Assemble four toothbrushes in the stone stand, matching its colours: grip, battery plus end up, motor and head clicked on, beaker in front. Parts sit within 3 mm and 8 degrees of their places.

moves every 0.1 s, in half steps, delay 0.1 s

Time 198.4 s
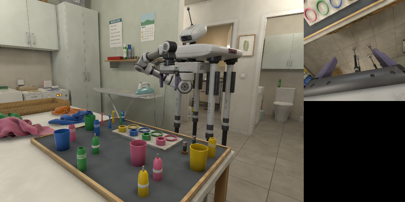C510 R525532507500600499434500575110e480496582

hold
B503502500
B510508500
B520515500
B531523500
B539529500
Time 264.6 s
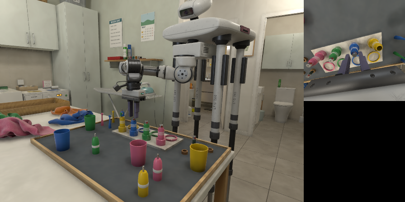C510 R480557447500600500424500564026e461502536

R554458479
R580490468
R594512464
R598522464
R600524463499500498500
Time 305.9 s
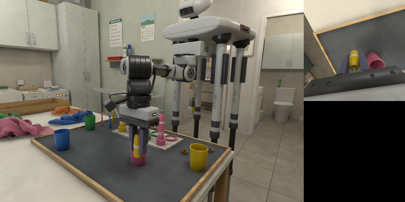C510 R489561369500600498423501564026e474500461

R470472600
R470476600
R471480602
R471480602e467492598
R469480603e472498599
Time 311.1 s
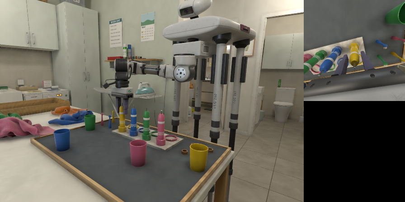C510 R464555460499600499423500564039e467500551

R499400503
R500406509500500500493
R495442530
R489484553499498498500
R483526576
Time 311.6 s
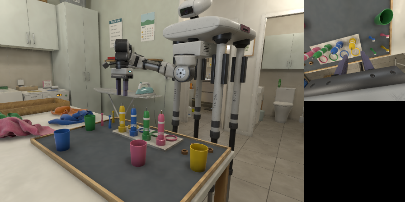C510 R463537466499600499423500564032e471492556

R480552589501498497500
R479564591502498499500
R480566589502498499500
R483572576
R487576558500498500500
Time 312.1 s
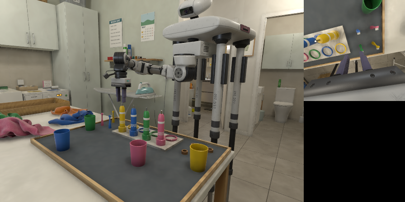C510 R458553489500600499422501563032e484504576

R493564535
R498544514
R499522503
hold
hold
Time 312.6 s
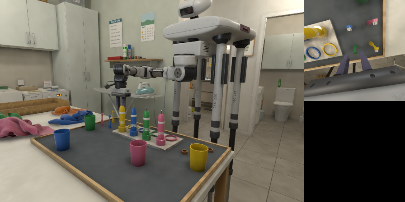C510 R457564494500600499421501562032e488510579

hold
R498510501
R498522501
R498540501
R498554501
R498562501
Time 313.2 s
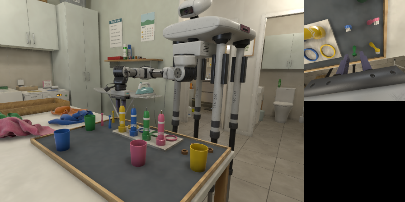C510 R457570494500600499421501562032e488514579

R500558500
R500544500502500499500
R500530500502500499468
R500516500
R500506500
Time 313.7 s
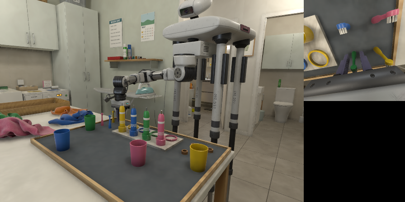C510 R457582494501600499421501562031e488518579

R500502500
hold
hold
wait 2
R500488500e501500502
R501472497e498492501
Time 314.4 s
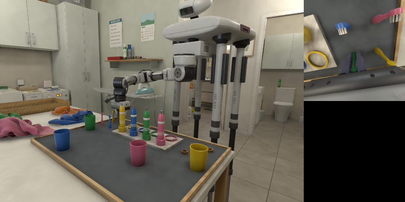C510 R457581494501600499421501562014e488518579

R510450484e490482494
R522434469
R533430450
R541434439500500500500
R546436432
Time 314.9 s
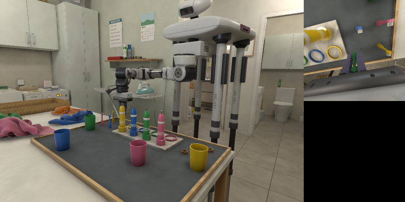C510 R463565484500600500422500562014e482511573

R547438429
R548440426
R548442426
R549444428
R549446428
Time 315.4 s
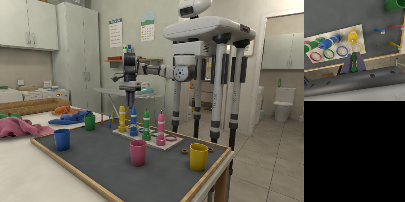C510 R476549465500600500422500562014e469500554

R550448425497500499500
R550450423
R552454422
R552462422
R547484429
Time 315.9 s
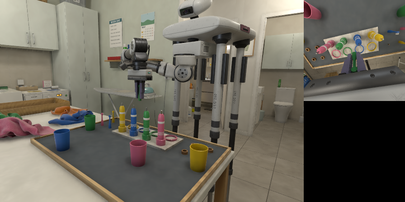C510 R488537446501600499422501562014e463491535

R541506439
R526522462
R510526484
R501518497
hold
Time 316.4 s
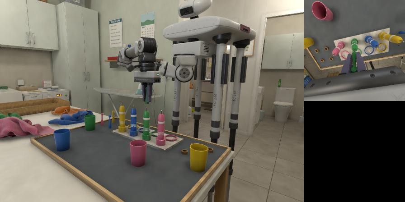C510 R495540435501600499422501562014e460489519

hold
hold
R498508501501500502500
R498516501502500504500
R500524500
R500526500
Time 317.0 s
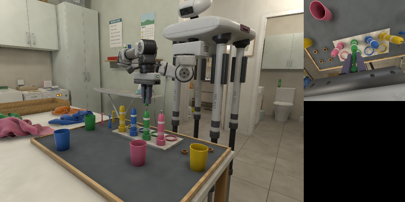C510 R495542435500600500422500562014e460490518

R500528500
R498528501
R497530499
R500532500
R500526500
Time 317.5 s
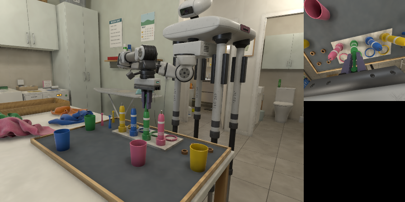C510 R495547435499600499422500562014e459492518

R498524501
R498518501
R498510501
R498500501
R500494500
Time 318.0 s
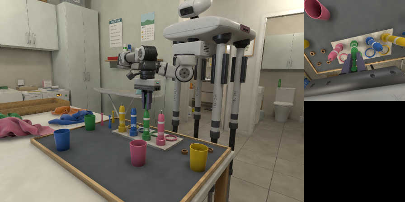C510 R495547435499600499422500562014e459492519

R500492500
hold
hold
hold
R500504500
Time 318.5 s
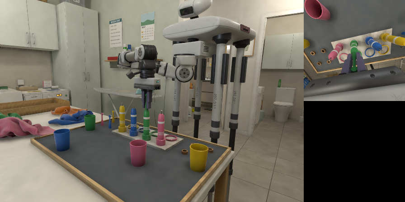C510 R495546435500600500422500562014e460492518

R500506500500500500513
R500506500
hold
hold
hold
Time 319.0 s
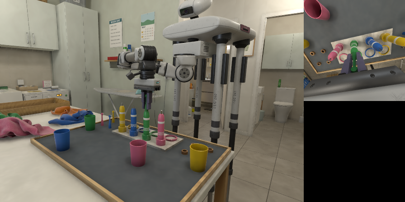C510 R495547435500600499422500562027e459492518

hold
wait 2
R500486500
R500468500
R500442500
R501420502
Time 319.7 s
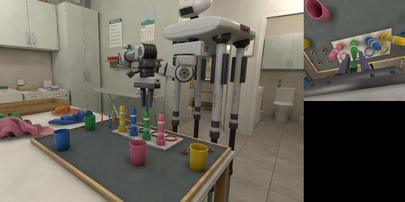C510 R495543435500600500422500562027e460489518

R501404502
R497400504502500499505
R486410512
R470430524
R451470541e506500551
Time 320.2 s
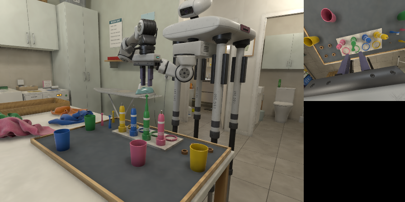C510 R493518437500600500422500562032e463479521

R437512552e511500580
R432542557500500500500e512512586
R432556557e509534579
R433562554e509542574
R433562554500500500500e521516572
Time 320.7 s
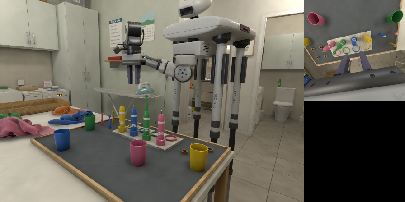C510 R476525451500600500422500562032e466485541

R434560556e523514567
R434560556e519528560
R433562554500502500500
R433562554
R438564554
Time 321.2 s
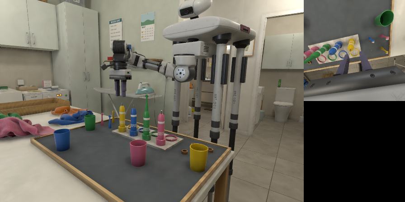C510 R458542466500600499422501563032e471493557

R440566550
R448570542
R459572534
R475558522
R488536508
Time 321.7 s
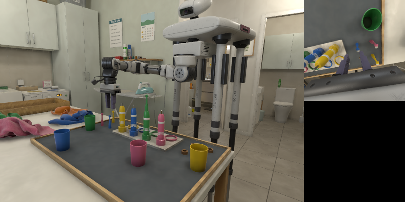C510 R445560478500600499422501563032e474504564

R496518502
hold
hold
hold
R500508500
R500522500499500498500
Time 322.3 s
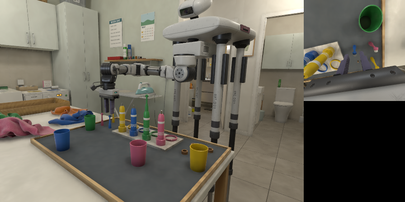C510 R444564478500600499422500563032e474505564

R498540501
R498554501
R500562500
R501560502
R500544500
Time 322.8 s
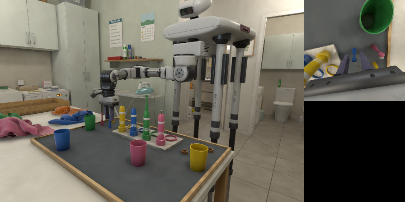C510 R444577479501600499422501563032e474512564

R500528500498500501468
R502516499
hold
R500502500
hold
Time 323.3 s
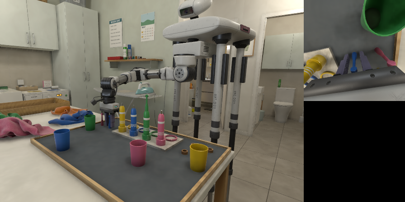C510 R444582478501600498422502563019e475514564

hold
hold
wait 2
R500486500
R500468500
R502442499
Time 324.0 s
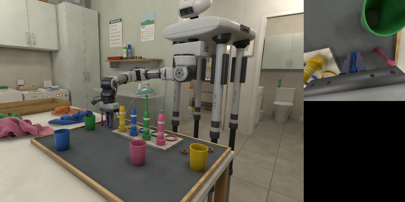C510 R444581478501600498422502562014e475513564

R506418495
R512402489e496456493
R519400484
R528404475
R539408467
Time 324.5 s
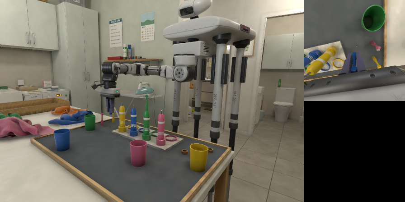C510 R446560477500600498422501563014e474503563

R550418457
R558428450
R566440444
R570450440
R573462436
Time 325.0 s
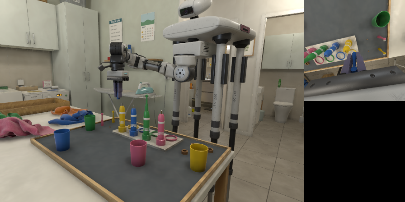C510 R462537463500600499422501563014e470488551

R575476435
R568504443
R555528454
R531536473500500500500
R512532489
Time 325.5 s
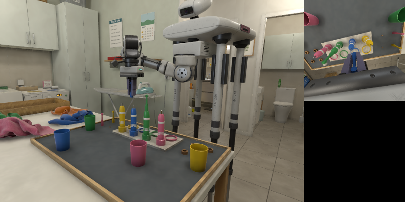C510 R479537448501600499422501563014e465485537

R502518499
R500506500
hold
hold
R498508501
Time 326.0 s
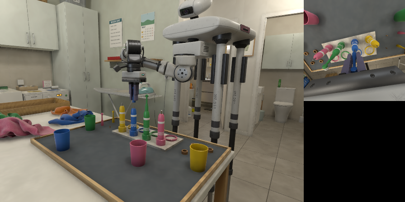C510 R480540448500600499422501563014e464487537

R496516500498498501500
R497524499
R498528501
R500528500
R500528500
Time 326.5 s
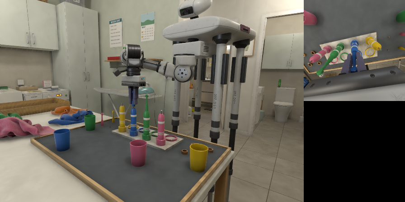C510 R479546448500600498422501562014e464490538

R500530500
R498534501
hold
hold
R499518498
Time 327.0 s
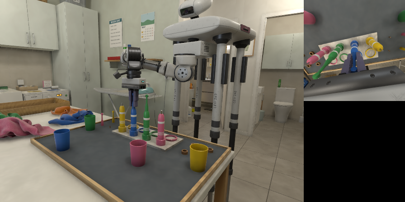C510 R480547448500600498421501562014e463491538

R500510500
R500502500
R500494500
hold
R498494501
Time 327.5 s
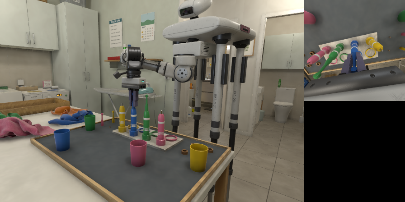C510 R480547448500600498421501562014e464490538

hold
hold
R500504500
R500508500501502502513
hold
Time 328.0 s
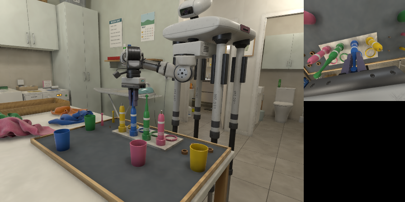C510 R479547448500600498422501562014e464490538

R500502500500500500500
hold
hold
hold
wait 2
R500486500
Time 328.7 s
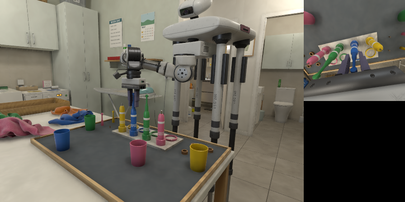C510 R479548448500600498422501562027e464490538

R500470500
R500444500
R500420500
R499406503
R497402508500500500505
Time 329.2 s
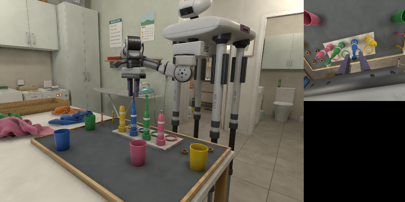C510 R479531448500600498422501563027e465483538

R488410524e520462521
R474428542e522476538
R459464561e520502557
R449502575e520526571
R449532580e522540574
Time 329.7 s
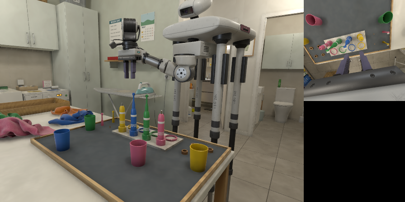C510 R471517461500600498422501563032e471480550

R451550576e531530574
R453558571e539516572
R455562570502500499500e536522562
R455564570e531538556
R456566567e528546551
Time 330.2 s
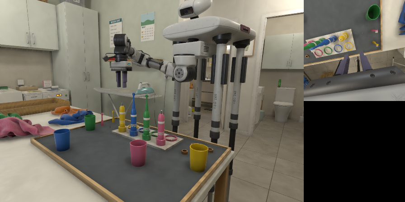C510 R458532481500600499422501562032e480489568

R458566566e528548546
R458568566e530542541
R458570564e530538536
R459572561e527542531
R465572554
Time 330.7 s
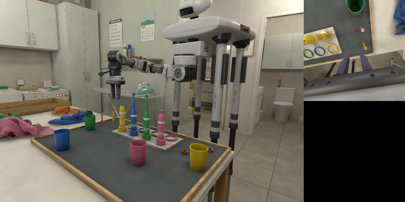C510 R447551498500600498422501562032e488501579

R472570546
R483554529
R491536513
R497518504
hold
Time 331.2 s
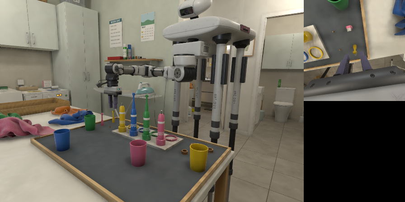C510 R443564505500600499422501562032e491508582

hold
R500498500502500499500
hold
hold
R499510498
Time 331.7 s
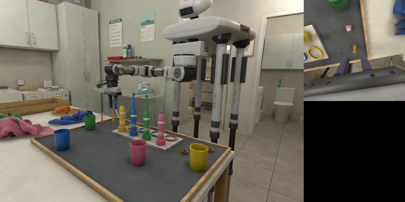C510 R443563505501600499422501562032e491507582

R499524498
R500542500
R499554503
R498560501
R500558500
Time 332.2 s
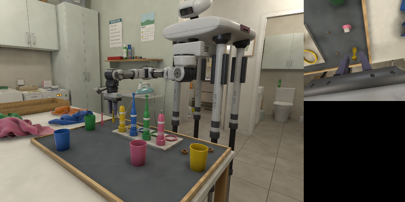C510 R443575505501600499422501562032e491513582

R500546500
R500530500499500503468
R500516500
R500508500500500500500
hold
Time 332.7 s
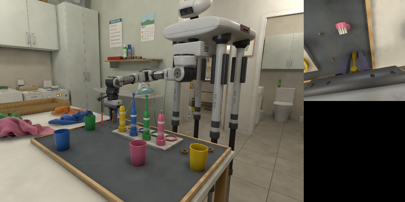C510 R443582505500600499422501562015e491516582

R500500500
hold
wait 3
R500486500
R501470497e501494502
R508446485
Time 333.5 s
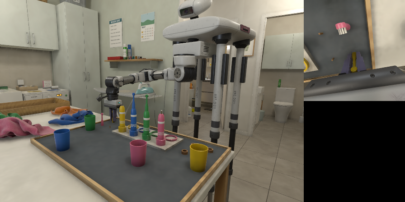C510 R443580505500600499422501562014e491516582

R517428467
R526422449
R529424438
R532428430
R534430426
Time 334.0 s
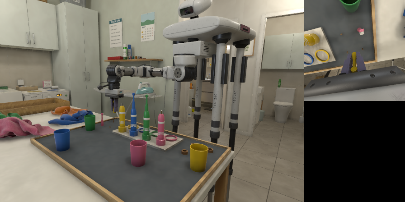C510 R448561493500600499422500562014e484505575

R536432426
R536434426
R537436423
R537440423
R536454426
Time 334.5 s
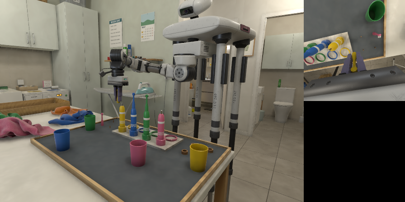C510 R458543473500600499422500562014e473494560

R534470434
R522494455
R511514477
R503514492
hold
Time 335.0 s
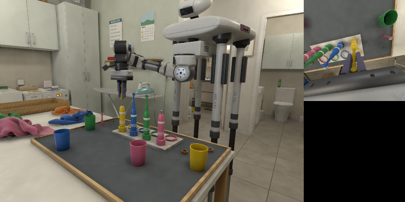C510 R464540460500600499422501562014e468492550

hold
R500508500498500501500
R498518501497500504500
R498524501
R498526501
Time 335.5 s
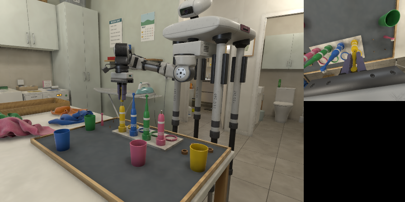C510 R464543460499600498422500562014e468494551

R500528500
R500530500
R498530501
R498532501
R500526500
